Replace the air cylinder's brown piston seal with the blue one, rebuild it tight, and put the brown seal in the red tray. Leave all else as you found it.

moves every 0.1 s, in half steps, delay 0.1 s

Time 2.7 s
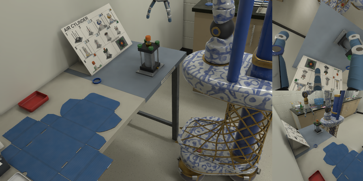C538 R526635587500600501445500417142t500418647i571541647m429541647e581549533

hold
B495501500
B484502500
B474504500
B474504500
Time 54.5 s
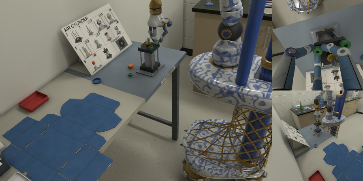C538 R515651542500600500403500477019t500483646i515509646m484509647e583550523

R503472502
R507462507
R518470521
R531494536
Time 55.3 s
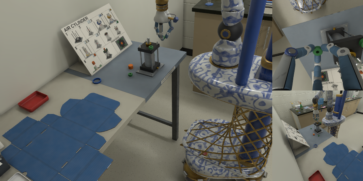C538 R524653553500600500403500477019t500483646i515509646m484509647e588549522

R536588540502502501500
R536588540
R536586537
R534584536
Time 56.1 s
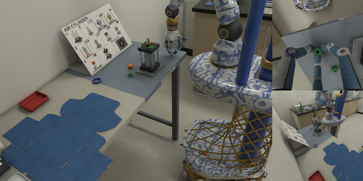C538 R538687568500600500403500478019t500483646i515509646m484509647e574556542

R501516503
hold
hold
hold
Rt500504498i495498498m506497497
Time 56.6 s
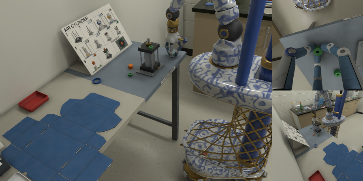C538 R538689568500600500403500478019t500483646i515509646m484509647e572557543

Rt500499500i499500500m501500500
Ri501500500m499500500
Rt500499500i501501500m499501500
Rt500498500i502501500m498501500
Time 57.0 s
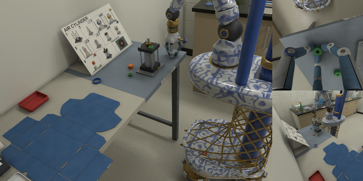C538 R538689568500600500403500478022t500482647i517509647m483510647e572557543

Rt500497500i502501500m498501500
Rt500494500i505503500m495503500
hold
Rt500496500
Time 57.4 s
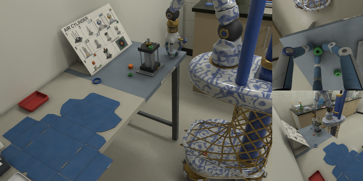C538 R538689568500600500403500478032t500476647i521512647m479512647e572557543

hold
R501488498
R499468497
R492444490500496500500
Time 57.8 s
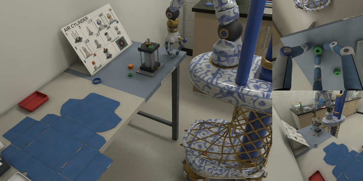C538 R538686568500600500403500478035t500475647i522513647m478513647e575556541

R479422477500492500500
R469410464500490500500
R463410453498486499500
R460412451498486499500
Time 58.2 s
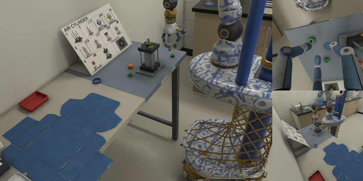C538 R532668561500600501404500470035t500474647i522513647m477513647e584550529

R457414449498486499500
R456414446497484501500
R454418445497482501500
R450422440498482499500
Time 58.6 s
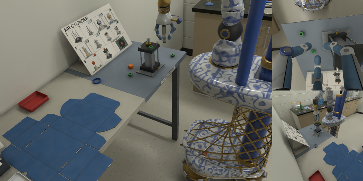C538 R524651551499600501408500461035t500474647i522513647m477513647e588549522

R446428435498482499500
R445444434498480499500
R444470431498480499500
R448506436499482502500
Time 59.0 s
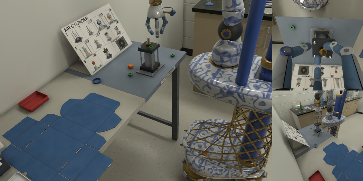C538 R512637535500600501415501447035t500474647i522513647m477513647e587549520

R458546450499486502500
R475564468497490501500
R490562486
R499542497
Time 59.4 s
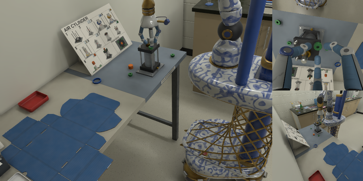C538 R506649527500600500419500441035t500474647i522513647m477513647e578551523

R502518501
hold
hold
Rt500503500i497498500m503498500
Rt500505500i495497500m505497500
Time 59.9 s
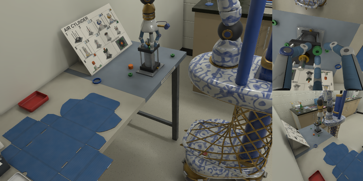C538 R506651528500600499419500441035t500475647i522513647m477513647e578551524

Rt500505500
Rt500505500i495497500m505497500
Rt500505500i495497500m505497500
Rt500505500i495497500m505497500
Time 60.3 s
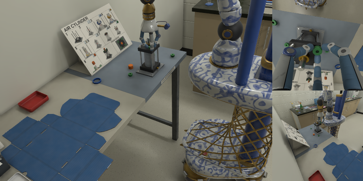C538 R506651528500600499419499441022t500481647i516509647m483510648e578551524

Rt500500499i495497500m501500499
Rt500504498i495497497m506497497
Rt500507497i492495495m510494495
Rt500508497
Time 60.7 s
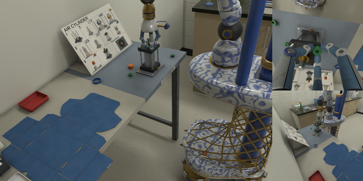C538 R506651528500600499419499441020t500482647i515508647m483510647e578551524

R500498500
R500488500
R499476497
R499466490i492496496
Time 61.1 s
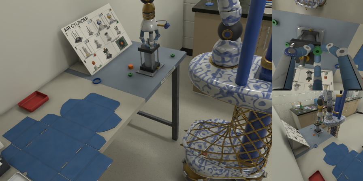C538 R506648527500600499419499441019t500482647i515508647m484509647e579551523

R497464479
R494490461
R491524447501500498500
R493562448
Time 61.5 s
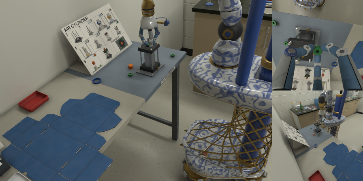C538 R504647520500600500419500441019t500482647i515508647m484509647e578551522

R493590458e452516517
R495602466i491495495m510494495e442522520
R495604473t500508496i490494494m511493494e438526515
R497604475501500503500t500509496i489494494m512493494e433530509
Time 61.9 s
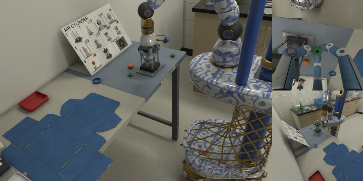C538 R503665513501600500419501441019t500482647i515508646m484509647e569554524

R496600476
R498582480
R500560488
R500538496
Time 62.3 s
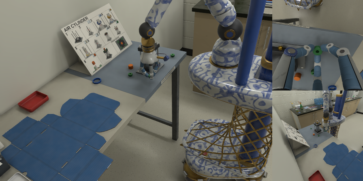C538 R502685508500600500419500441019t500483646i515508646m484509647e553562525

R501526498
R500512500t500508497i491495496m511494495
Rt500506498i492496497m509495496
hold
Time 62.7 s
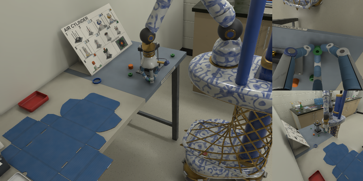C538 R502689507500600500419500441019t500482647i515508647m484509647e551564525

Ri492495496
Rt500505498i494496497m507496497
Rt500502499i498499499m502499499
Rt500499500i500501500m499500500
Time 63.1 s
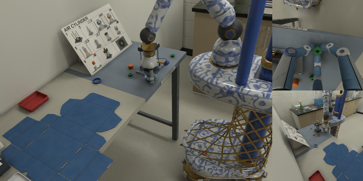C538 R502689507500600500419500441020t500482647i515508647m484509647e551564525

Rt500499500i501501500m499501500
Rt500498500i502501500m499501500
R500500500t500498500i502501500m498501500
Rt500495500i505503500m496502500
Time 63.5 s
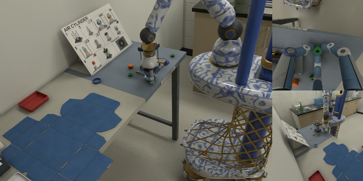C538 R502689507500600500419500441024t500480647i517510647m482510647e551564525

Rt500491500i508505500m492504500
hold
Rm496503499
R500496500
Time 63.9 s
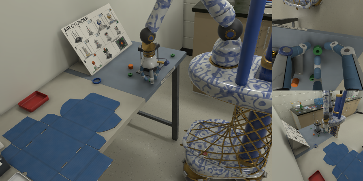C538 R502689507500600500419500441041t500471647i524514647m475514647e551564525

R500478500
R500456500
R501428506
R500408512
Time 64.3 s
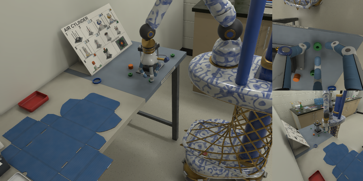C538 R502682508499600500419500441042t500471647i525515647m475515646e554561525

R499398516
R499396521499498497500
R498396525499496497500
R499398532500496500500
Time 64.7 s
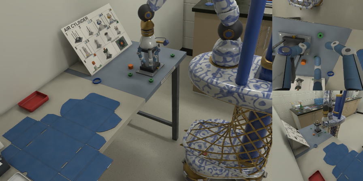C538 R502657512500600500420500440042t500471647i525515647m475515646e571553524

R499410549500494500500
R499420568499492497500
R500432583499492497500
R500448585501492498500
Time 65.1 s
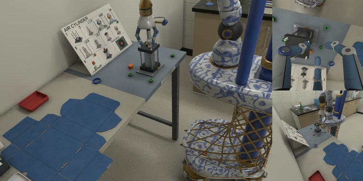C538 R502641523500600500423500436042t500471647i525515647m475515646e578551523

R502476579501492498500
R502508565501492498500
R499544539
R499570516
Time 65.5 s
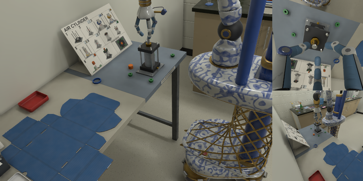C538 R503641539501600500427500432042t500471647i525515647m475515646e578551527

R500570504
R502554501
R503530499
hold
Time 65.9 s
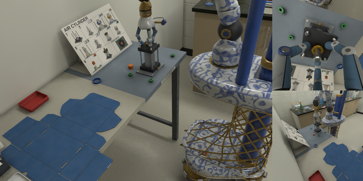C538 R503652539501600500427501432042t500471647i525515647m475515646e574553530

R500500500
hold
Rt500504500i497498500m502499501
Rt500506500i495497500m504498501
Rt500506500m504497500
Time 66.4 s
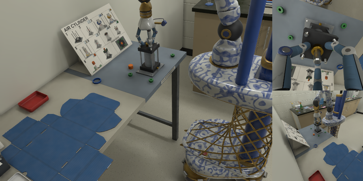C538 R503652539500600500427500432038t500474647i523513647m476514647e574553530

Rt500506500i495497500m505497500
Rt500506500i495497500m505497500
Rt500501500i495497500m505497500
Ri499499500m505497500
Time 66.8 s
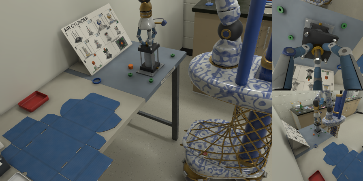C538 R503652540500600500427501432027t500479648i518511647m481511647e574553530

Rt500500499m505497499
Rt500506498i495497498m504498498
Rt500512496i488494494m509495495
Rt500516494i482490491m515491492
Rt500511495i487492493m511493494
Ri487492494
R500492500
R500482500m512493494
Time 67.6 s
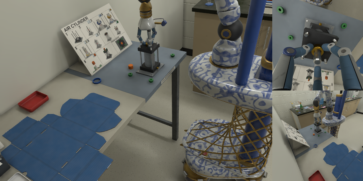C538 R503653539501600500427501432024t500480647i517510647m483510646e574553530

R500466500t500512495i486491492
R500454500t500513494i484490491m514492492
R500442500t500514494i483489490m516491491
R499436502
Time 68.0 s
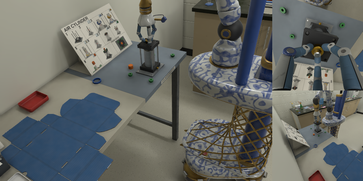C538 R503647539500600500427501432024t500480647i517510647m483510646e576552528

R501436503
R497438505
R484448521
R470464540
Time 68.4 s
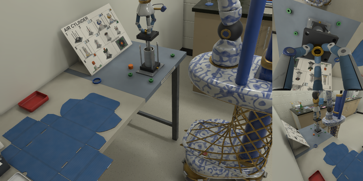C538 R502632540500600500427500432023t500480647i517510647m484510646e579551526

R455490564
R445516576499498502500
R446548575
R453572563
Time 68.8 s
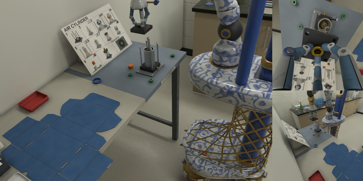C538 R494630552501600500427500432023t500480647i517510647m484510646e571555533

R467590545
R478602531
R486608522
R489608514
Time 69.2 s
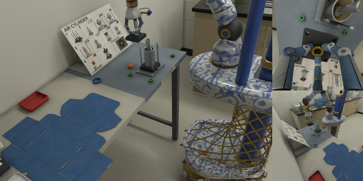C538 R485649563501600499427500431023t500480647i517510647m484510646e560563543

R490606512
R490602512
R495584508
R498562503
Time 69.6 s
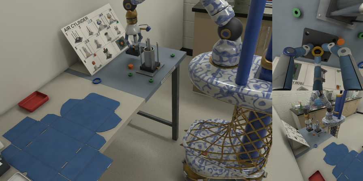C538 R482675567500600499427500431023t500480647i517510647m484510646e550573549

R500542500
R500524500
R501508498
R503500499
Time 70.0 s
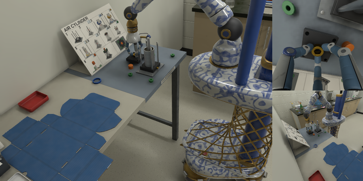C538 R482683567500600500427500431023t500480647i517510647m484510646e547575551

hold
R500498500
R500500500t500511496i487492493m512492494
Rt500504499i495497498m504497498
Rt500499500i501500500m499500500
Rt500499500i501501500m499501500
Rt500498500i501501500m499501500
Rt500498500i502501500m498501500
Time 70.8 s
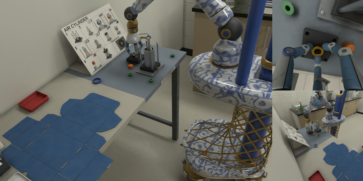C538 R482683567500600500427500431028t500478647i519511647m482511647e548575551

Rt500494500i505503500m495503500
Rt500487500i511506500m491505500
Rt500480499i517509499m487507500
Rt500476498i521512498m485508500
R500496500t500486499i514508499m487507500
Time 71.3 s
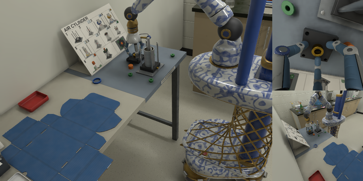C538 R482683567500600500427500431062t500458646i535520646m470518646e548575551

R500480500t500498500i504502500m490506500
R501460498t500504501i498499501m496502500
R504434493t500504501m499500500
R510414488500496500500i498499500m501499500
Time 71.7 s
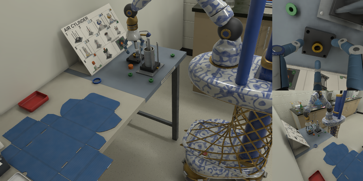C538 R483675566499600500427500431073t500456646i539522647m461522647e551572549

R517404480500494500500t500501500
R520404472500492500500
R522406469499492497500
R525408468499492497500
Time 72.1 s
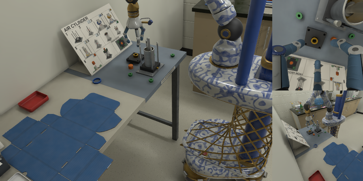C538 R487654561499600500431500428071t500457647i538522646m462522647e560562542

R530408464498490499500
R534414458498488499500
R541436446499484497500
R548462436499482497500
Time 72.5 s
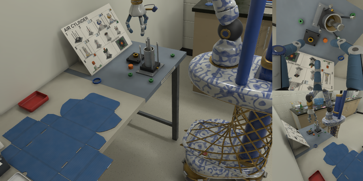C538 R494637552499600500438500422071t500457646i538522646m462522647e571555534

R550492437498482499500
R543520447498484499500
R526552467499490497500
R510578485
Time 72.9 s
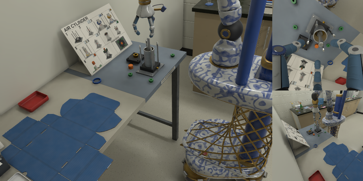C538 R503641541500600501447500415071t500457646i538522646m462522647e578551528

R502592497
R502592501
R502574501
R502552501
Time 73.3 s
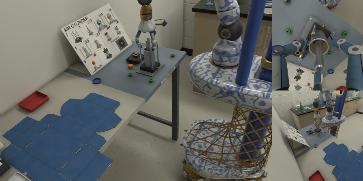C538 R503658540501600500447500415071t500457646i538522646m462522647e573554531

R500526500
hold
hold
hold
Rt500505500i496498500m504498500
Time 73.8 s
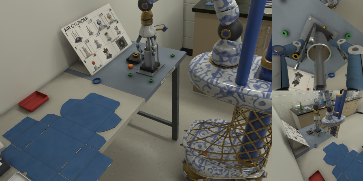C538 R503663540500600500447500415071t500457646i538522646m462522647e570555533

hold
Rt500505500i496498500m504498500
Rt500505500i496498500m504497500
Rt500505500i496498500m504497500
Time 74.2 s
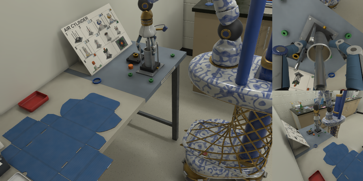C538 R503663540500600500447500415061t500463647i534520646m466519647e570555533

Rt500505500i496498500m504497500
Rt500505500i501500500m501500500
Rt500505500m500501500
Rt500502499i496498499m504498499
Rt500507497i487492496m513492496
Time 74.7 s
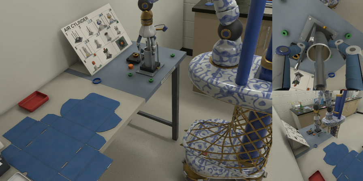C538 R503663540500600500447500415056t500468647i533519647m468518647e570555533

Rt500513495i479488493m521488492
Rt500516494i478488492m522487491
R500496500m521489492
R500488500
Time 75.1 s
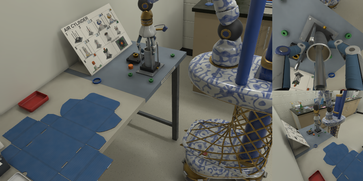C538 R503663540500600500447500415052t500469646i531518646m470516646e570555533

R502476501
R502466501
R500458500
R500454500
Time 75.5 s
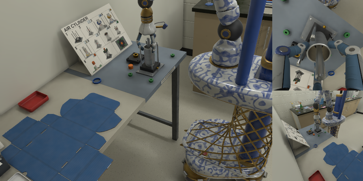C538 R503658541500600500447500415052t500469646i531518646m470517646e573553531

R500444500
R500430500
R500416500
R502408501
